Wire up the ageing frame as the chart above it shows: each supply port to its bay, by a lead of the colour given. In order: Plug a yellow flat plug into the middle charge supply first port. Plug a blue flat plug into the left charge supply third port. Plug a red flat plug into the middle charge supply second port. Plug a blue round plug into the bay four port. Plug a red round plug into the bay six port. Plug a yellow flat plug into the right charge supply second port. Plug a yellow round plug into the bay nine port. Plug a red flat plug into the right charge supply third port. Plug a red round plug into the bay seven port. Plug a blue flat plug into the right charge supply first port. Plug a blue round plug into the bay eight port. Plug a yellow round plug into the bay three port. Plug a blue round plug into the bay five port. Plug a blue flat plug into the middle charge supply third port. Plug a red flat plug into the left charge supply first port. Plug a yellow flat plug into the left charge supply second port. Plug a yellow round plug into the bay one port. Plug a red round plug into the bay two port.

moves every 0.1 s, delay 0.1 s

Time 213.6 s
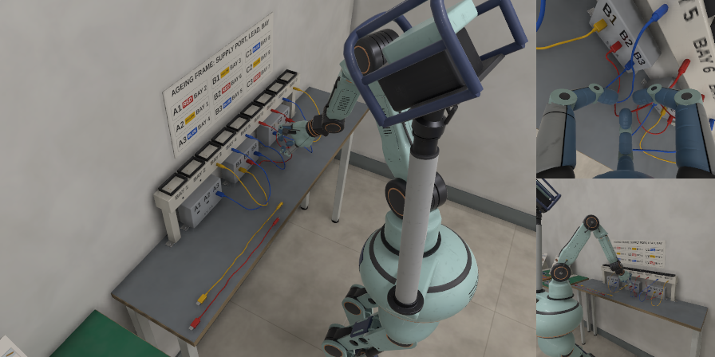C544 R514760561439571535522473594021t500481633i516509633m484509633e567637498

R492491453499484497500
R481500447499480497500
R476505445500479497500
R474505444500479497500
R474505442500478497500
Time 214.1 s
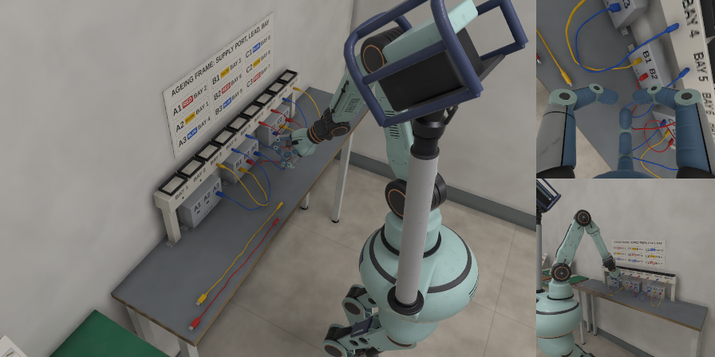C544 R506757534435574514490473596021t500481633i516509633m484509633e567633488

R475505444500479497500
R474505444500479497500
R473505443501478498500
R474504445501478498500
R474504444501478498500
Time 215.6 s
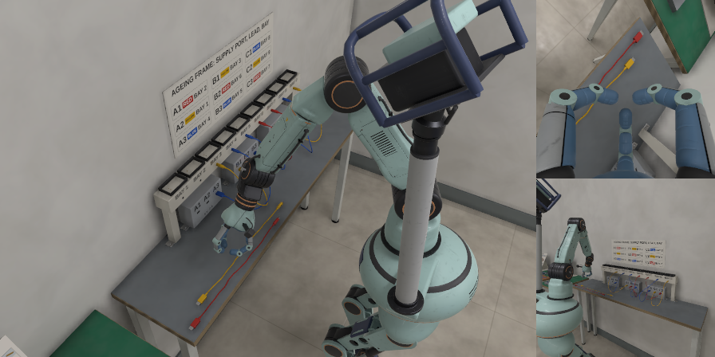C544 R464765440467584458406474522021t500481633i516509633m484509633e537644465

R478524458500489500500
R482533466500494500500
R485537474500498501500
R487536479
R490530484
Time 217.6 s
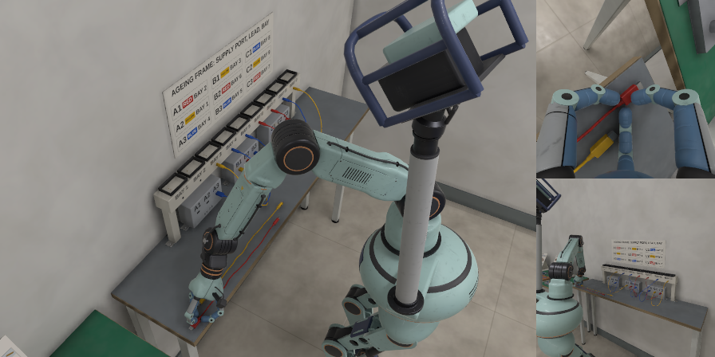C544 R448798411472585455404474509014t500484633i513507633m487507633e513672451

R498505500t500504500i495497500m505498500
Rt500504500i495497500m505497500
R497504500t500500499i499499499m501499499
R497501500t500503497i494497495m505497495
R498498500m505497495
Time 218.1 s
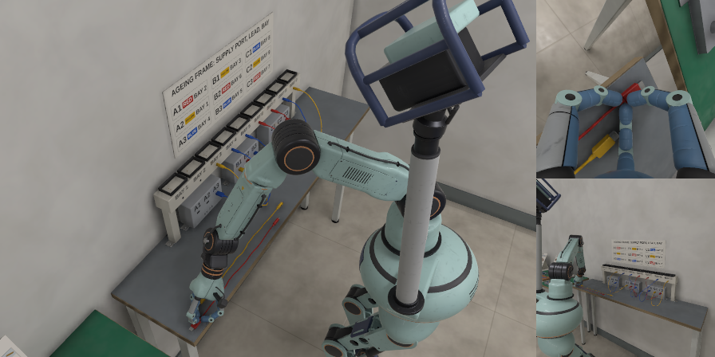C544 R448798411473585455404474509008t500486633i510505633m490506634e513672451

R499493500i495498497
R500490500t500503499m504497498
R500488500i497498499
R500489500t500504499i496498498m505496497
R500493500t500505498i495498497m506496496
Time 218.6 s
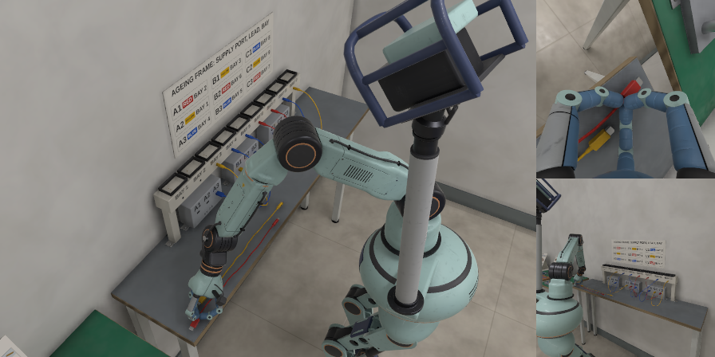C544 R448794411472585455404473509002t500488632i506502630m493505632e515669451

Rt500506497i494498496m507495495
Rt500506496i493497495m508494494
Rt500507496m509494494
R501499500t500507495i492496494m510493493
R502491503t500508495i491496494m510493492
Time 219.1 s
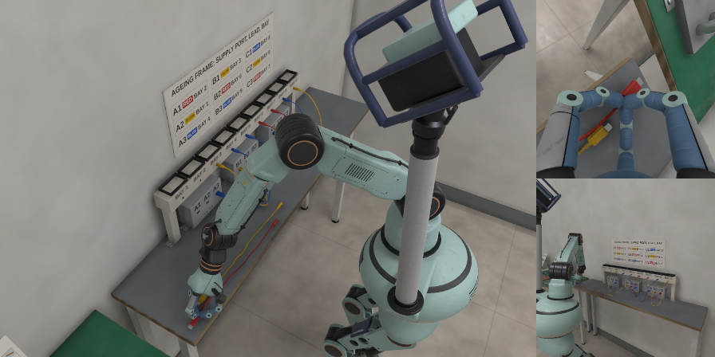C544 R448793411472585455404474509001t500489632i505502630m493505632e515668451

R504482506t500509494i490496493m511492491
R506471510499501500500m512492491
R506464513498502500500t500510494i489495492m513491490
R502463513495506501500t500511493i488495491m513491489
R496467511492512502500t500511492i487494490m514490488
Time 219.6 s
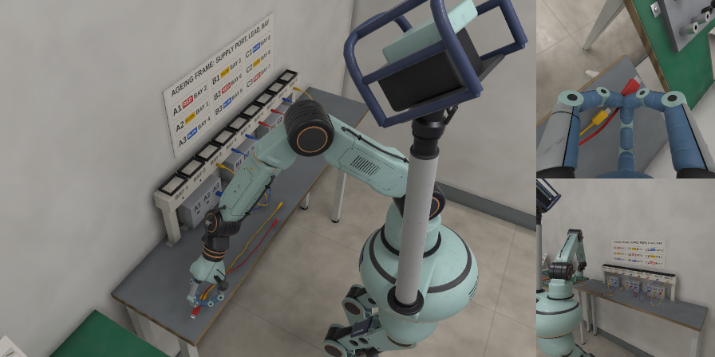C544 R450779416470583454405473513000t500489633i505501631m494506632e524656456

R488474511489517504500t500512491i487494489
R482482515488521505500t500511492i487494490
R479486523489524506500t500512491i487494489
R479487530491526506500t500513490i485493487m515488485
R482490539493527505500t500514490i484492486m516487484
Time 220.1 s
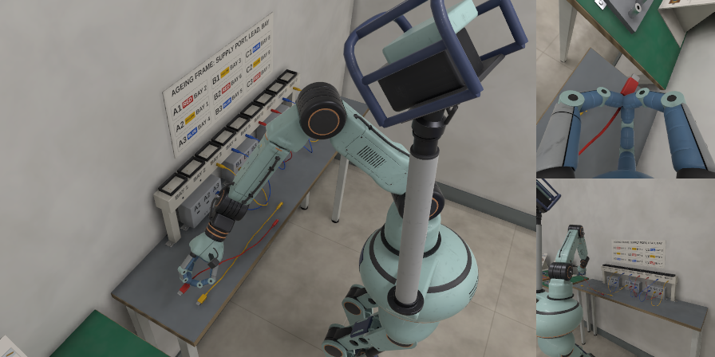C544 R441767426445571455420471552000t500489633i505501631m495506632e528652461

R486493545496528504500t500514489i483492485m517487483
R491496551498529502500t500515489i483492484
R497500557498530501500i482492484
R504504559499530499500i482492484
R511507561500530497500
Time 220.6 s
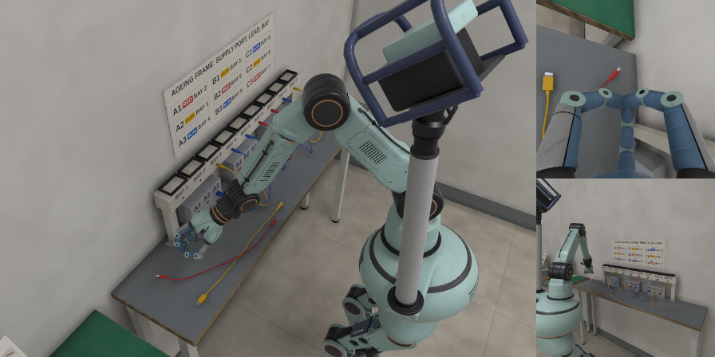C544 R436764454426565486459473587000t500492631i505501631m496505632e531649465

R520510560501530494500m516488483
R527512559500530493500
R531516552499529492500
R532521547499527491500t500511492i484493486m514489486
R521529535499519492500t500507495i489495491m509491491
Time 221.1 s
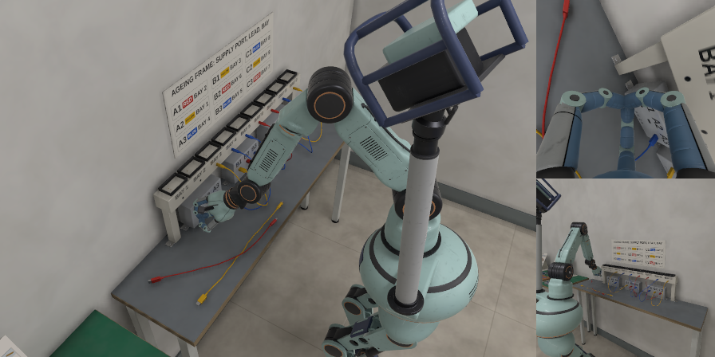C544 R449771486437574523508476597000t500492631i505501631m496505632e532648470

R506534524499512494500t500502498i495498496m504494496
R497531515t500499500i499500499m499497499
R494521507i499501499
R496511503t500500499m499498498
hold
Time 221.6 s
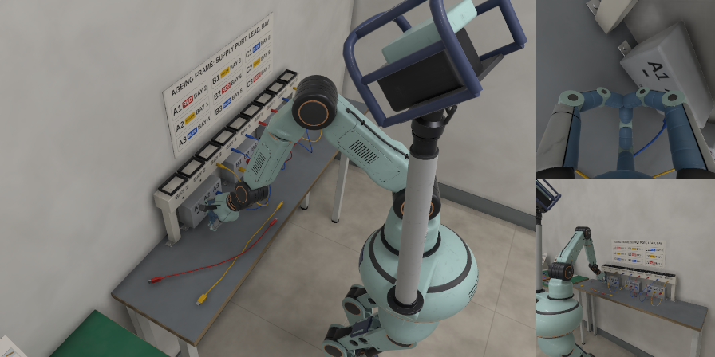C544 R452785496447579531520476595000t500490632i506501632m494503632e524657473

hold
Rt500502501i500501501m501499501
R500499500t500493501i510506501m491505501
R500492500t500490501i512508501m489507501
R500484499t500491500m490506500
R497477492500499500500t500496500i505504501m495503500
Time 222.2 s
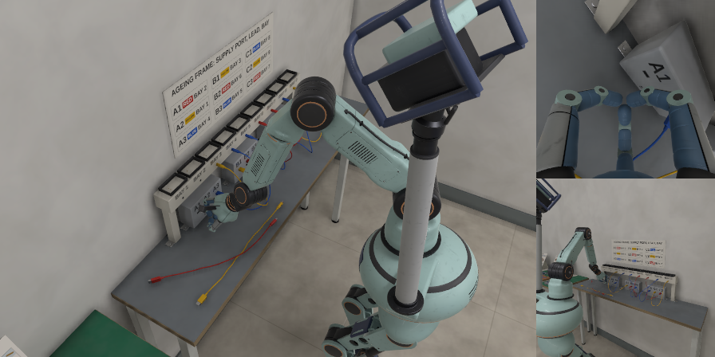C544 R452783496447579531520476595017t500482633i514507632m485507632e526655472

R492474484501497499500m499501500
R485484471501494497500
R479498459500491497500t500501500
R475506451500489497500i499500500m501500500
R474508450501489496500
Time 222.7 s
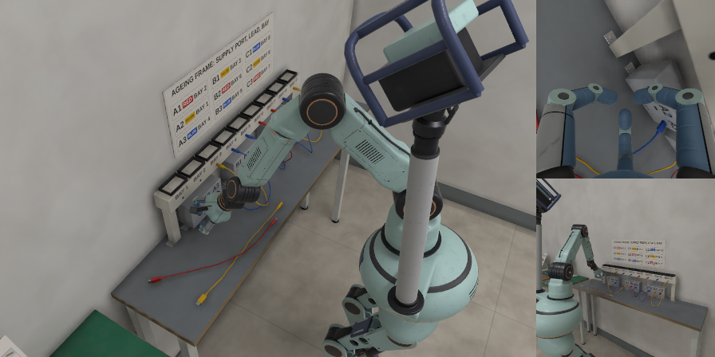C544 R444776481446580526509475596023t500481633i517510633m483509633e526654464

R473508449501488496500m501500500
R474509450500488497500
R475509452500489497500
R476510456501490497500
R477514468501492498500
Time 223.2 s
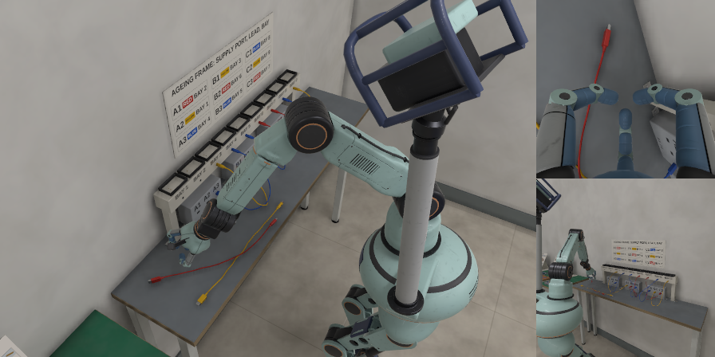C544 R430782454448584516487473596022t500481633i516509633m484509632e518664453

R481517482500495499500
R487515492
R492510499
R496505501500499500500
hold
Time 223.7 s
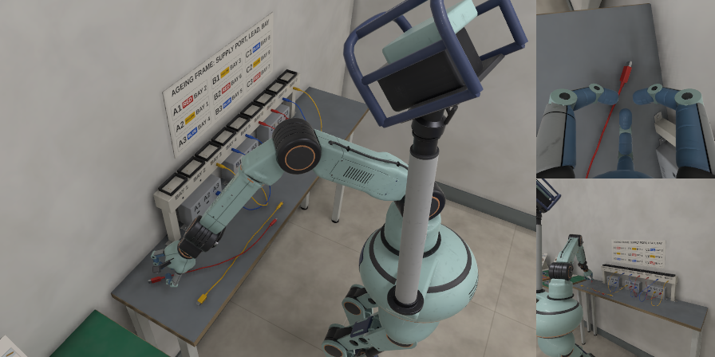C544 R422789446449585513481473594022t500481633i516509633m484509632e513672450

hold
R492510503t500504500i497498500m503498500
R486520506500501500500t500504498i495497497m505497497
R488524505t500503500i497498500m503498500
R493518502t500504497i494497496m506497496
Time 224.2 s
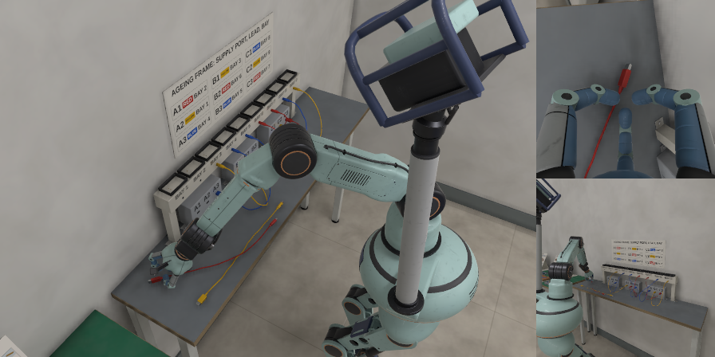C544 R419795448449585514481473594015t500484632i513508632m487507631e510679451

R497511501t500499501i501501501m499501501
R498505500t500503498i495497497m505498497
R492503495t500499502i502501502m498501502
R487502491m498501502
R492503492i503501503
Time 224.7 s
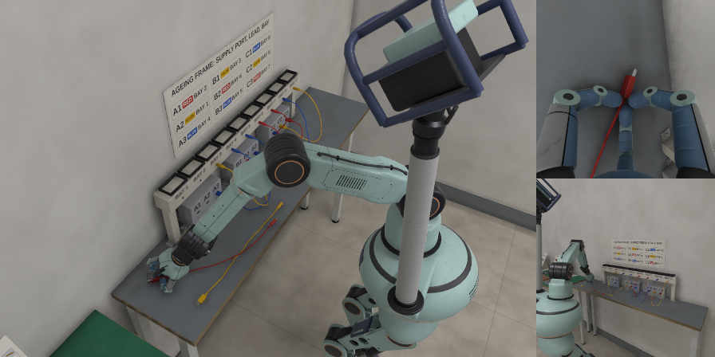C544 R415799447449585514481473594010t500486631i511507631m489506631e508684450

R499504496t500504501m503498501
R500506498t500504501i501500501m503497501
R499507499t500504501
R498506501t500499500m503496500
Rm504496500
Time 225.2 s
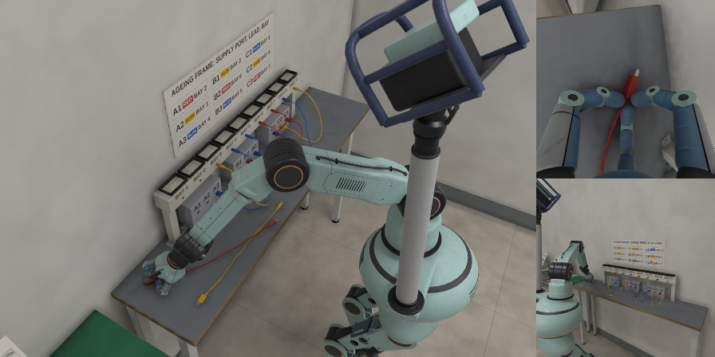C544 R414799445449585513481474595010t500490633i513510633m491508633e507684449

R497504501m504496500
R497503501m504496500
R497500501m504496499
R498497500m505496499
R498493500m506496499
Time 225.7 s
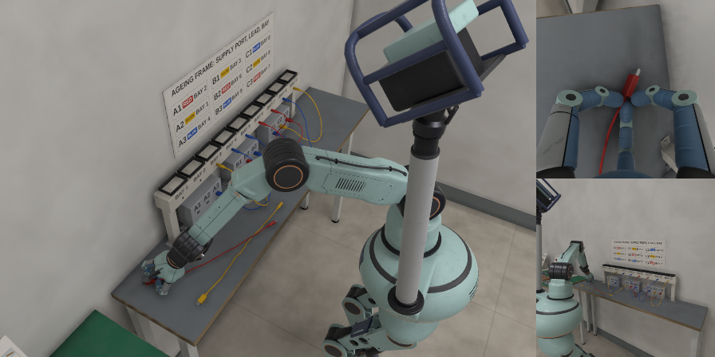C544 R414799446449585513480474595008t500487633i514509633m494504634e507684449

R499490500t500503498i496497497m504497496
R500490500t500505497i495496496m505497494
R500490500
R500493500t500504498
Ri497498499m505496496
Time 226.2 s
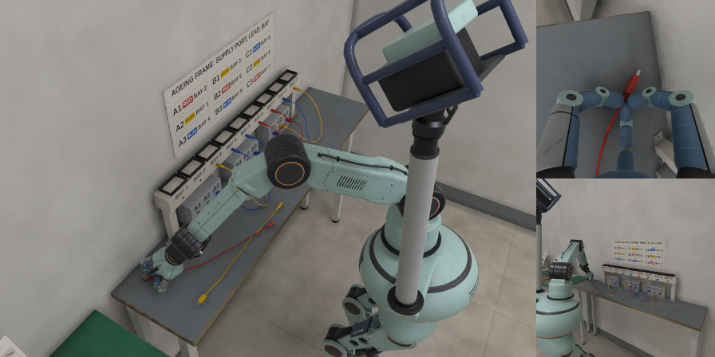C544 R413794446449585514481473594002t500489632i510506630m497503633e509681449

Ri498499500
hold
R501500499500501500500i498499499
R504499497500504500500
R507498494500508500500
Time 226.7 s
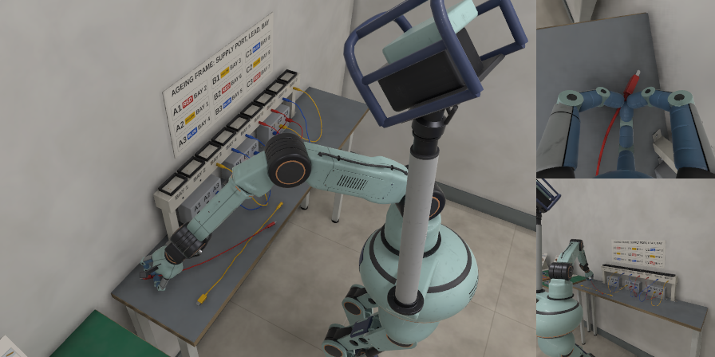C544 R414794445449585514482473595002t500489632i509505631m497503633e509681449

R513496488500516500500
R519495483500522500500
R522494480500525500500
R520497482500524500500
R515504486500519500500
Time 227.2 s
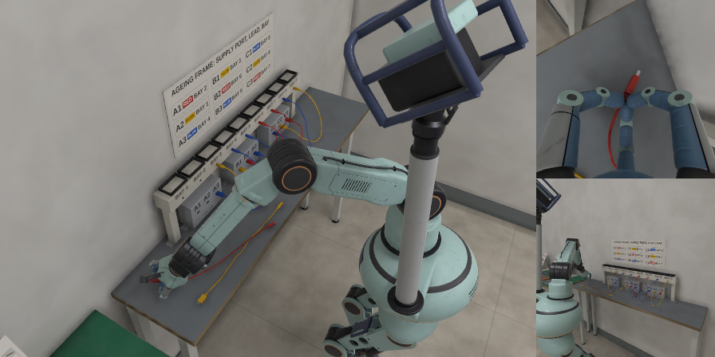C544 R423791438457585531516474595002t500489632i509505631m497503633e511679438

R510511491500512500500
R505512496500506500500
R501510499
R500510500
R500509500
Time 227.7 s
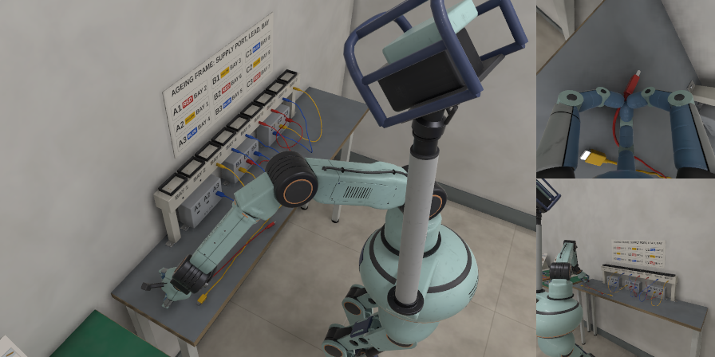C544 R427796435462585538531473591002t500489632i509505631m497503633e510684435

R499506500t500501500i500500499m500498498
R500503500t500496500i504502501m493503499
Rt500493501i506504502m488506500
R500499500t500493501i506503502m487506500
R500494500
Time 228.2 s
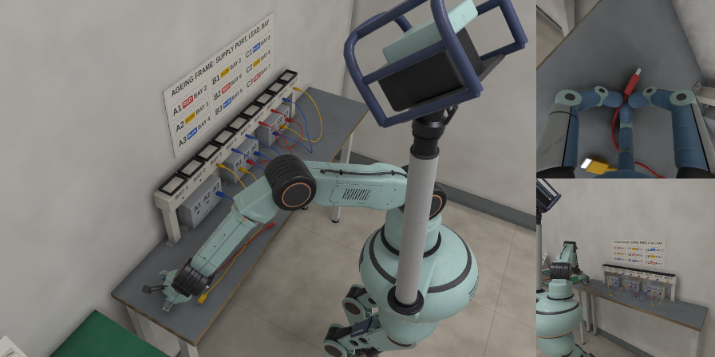C544 R427799435462585537531473591009t500486632i512507631m492506632e510685435

R501488499i502501501m496502500
R508481492
R515478486
R512485489
R504495496
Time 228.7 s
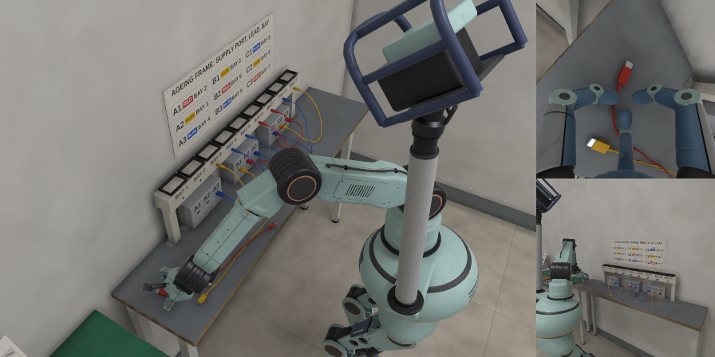C544 R431790431462585537531474591021t500481633i516509633m484510632e514677433

hold
hold
R500500501500496500500
R499500501500491500500
R497501502500484500500
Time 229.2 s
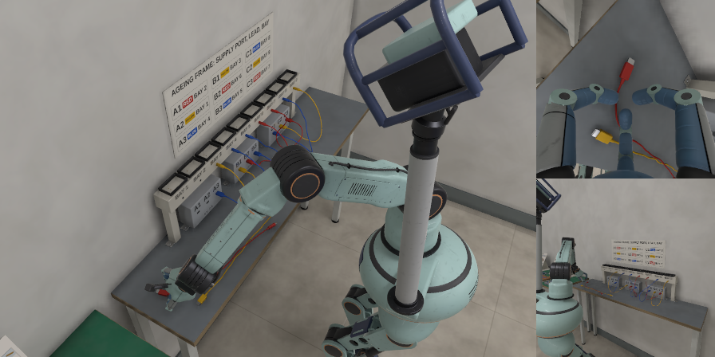C544 R431790431461585536527473593021t500481633i516509633m484510632e514676434

R497501504500478500500
R497501504500475500500
R497501503500475500500
R497501502500481500500
R497502502500489500500
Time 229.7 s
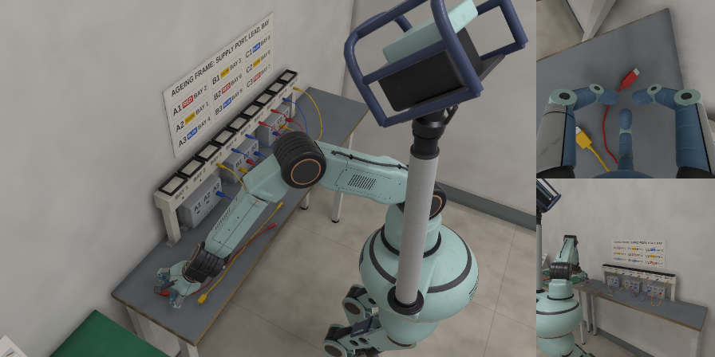C544 R428790432449585517487473595021t500481633i516509633m484510632e515671442

R491507503500494500500
R486513504
R487517503
R492517501
R497512501
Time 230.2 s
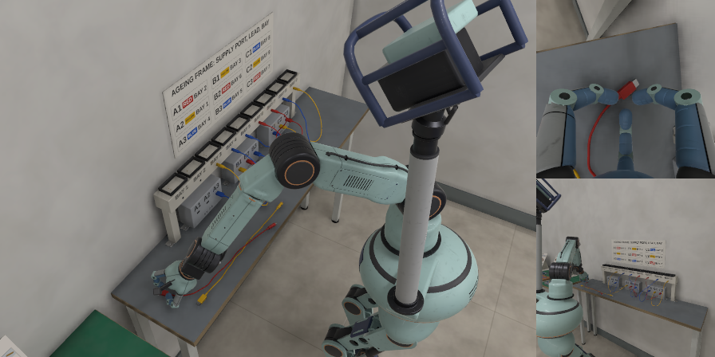C544 R423796433449585513480473594021t500481633i516509633m484510632e511678443

R500507501t500506499i496498500m504497500
R500504500
R500505500i496497500
Rt500504500i496497500m504497500
R499505500t500503501i496497500
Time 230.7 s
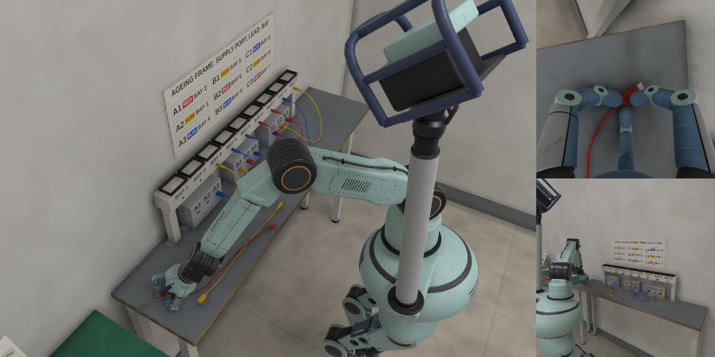C544 R423799433448585513480473594012t500487632i512507633m488508632e510679442

Rt500503501i495498500m503497500
R499504500t500504501i495498500m503496501
R499501500t500502498i495498497m503496497
R499498501t500503497i495497496m504496496
R499494501
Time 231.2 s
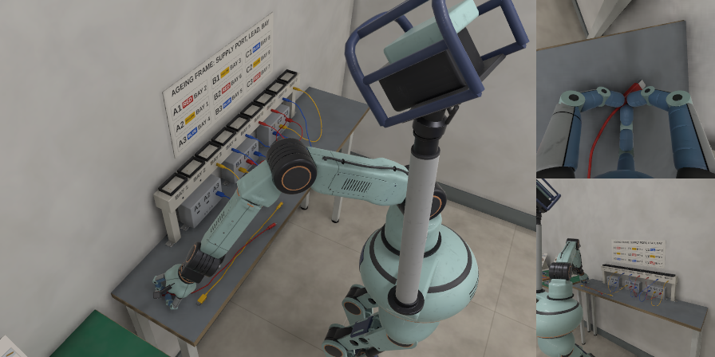C544 R423799433448585513480473594005t500490633i508505632m490506633e511679443

R500490500t500504498i496497498m505497497
R500488500t500504498i496498498m505497497
R500489500t500505498i495497498m506496497
R500493500t500505497i495497496m506496495
Ri494497496m507495495
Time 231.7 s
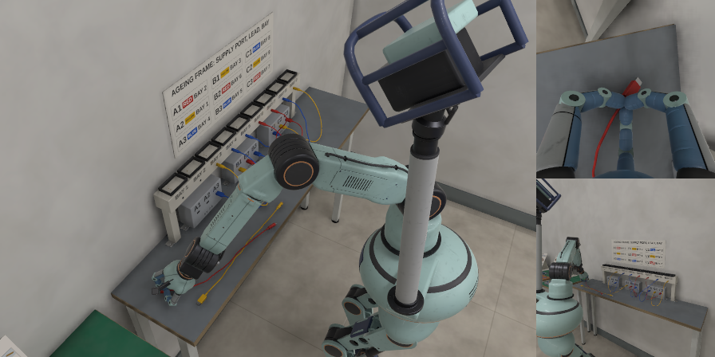C544 R423794433448585513480473594001t500491632i505503631m492506632e512676443

Rt500506496i494496495m508495494
Rt500507496i493496495m509494494
R500499500t500507495i492495494m509494493
R500496500t500508495m510493492
R501492501t500509494i491494493m511493491
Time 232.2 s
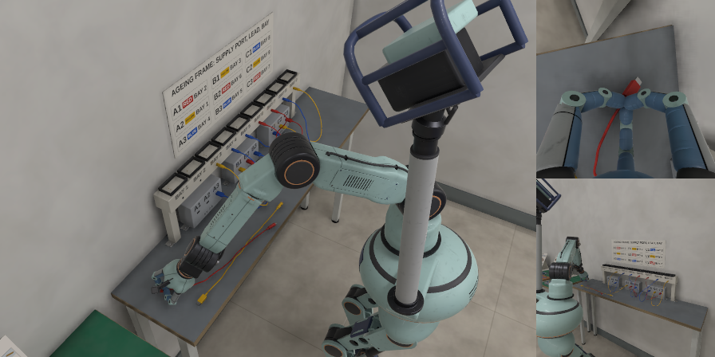C544 R423793433448585513480473594000t500491632i505503631m492506632e512675443

R505485507500502500500i490494492m512492490
R509480515500503501500
R517479528500506504500t500510493i489493491m513491489
R524483540500508505500
R527486546500509505500
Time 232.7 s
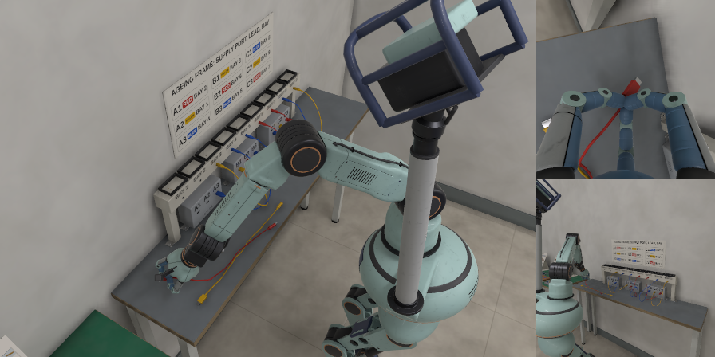C544 R429784443446582517487472595000t500491633i505503631m492506633e518664449

R528490547501510506500t500512491i487492488m515490486
R528495547501510506500t500513491i486492488m516490486
R528499548501510506500t500513490i485491487m516490485
R528504549502510506500i486491487
R527508547502510505500t500511491i487492489m515490487
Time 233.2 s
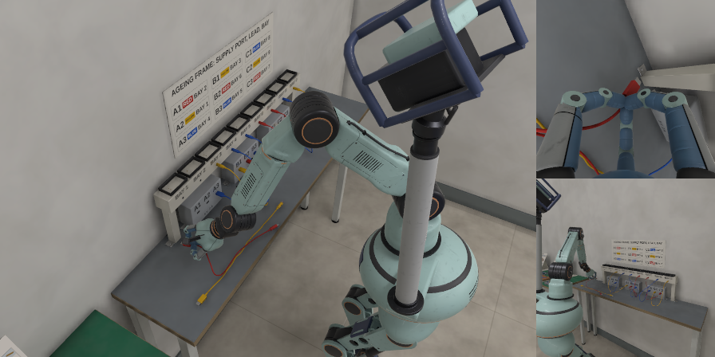C544 R444780469441575528508471595000t500492633i505503631m492506633e524656460

R526512546502510505500t500513490i486491487m516489485
R522513543502509505500t500512491i486492488m515490486
R512511536502507504500t500511492i488493490m514491488
R501508528501504503500
R494504517501502501500
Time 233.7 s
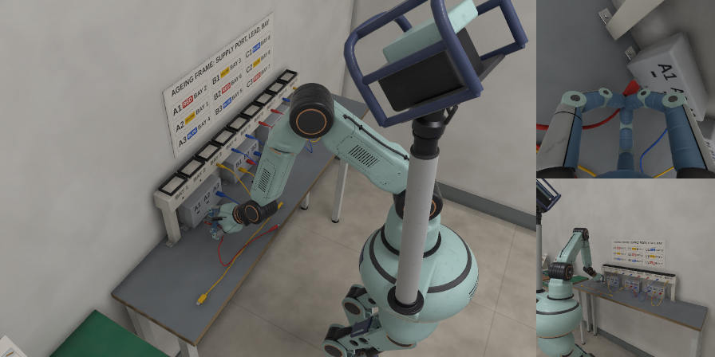C544 R454785492439569539525470592000t500492633i505503631m492506633e522659469

R493501508
R495499502
hold
hold
hold
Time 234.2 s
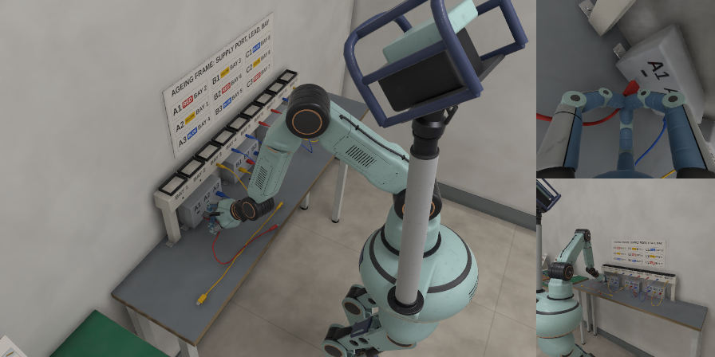C544 R452786496440569540526469592000t500492633i505503631m492506633e521660470

R497500502503500503500
R494500504505500506500
R493500504
R494500503
R494500504
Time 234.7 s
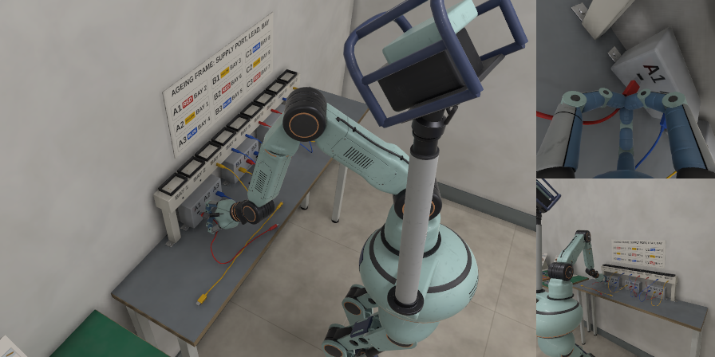C544 R450786497436564543527466590000t500492633i505503631m492506633e519663470

R494500504
R493500504
R491500505t500512491i486492488m516490486
R491500505t500514490i485491486m517489484
Rt500515488i483490484m519488482
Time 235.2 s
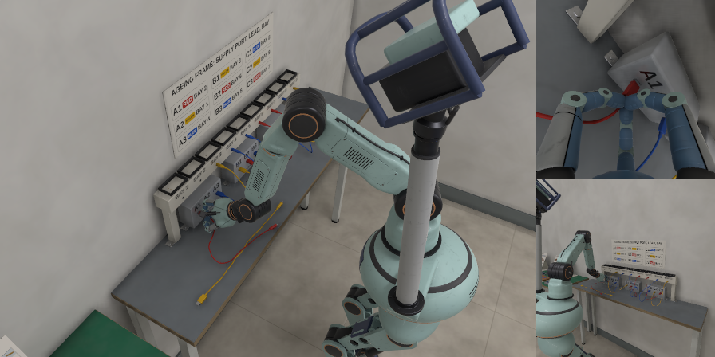C544 R448786498436564543527467590000t500492633i505503631m492506633e519664471

R499500501
R503500499
hold
Rt500514490i485490486m517489484
R502500499t500515489i483489484m519488482
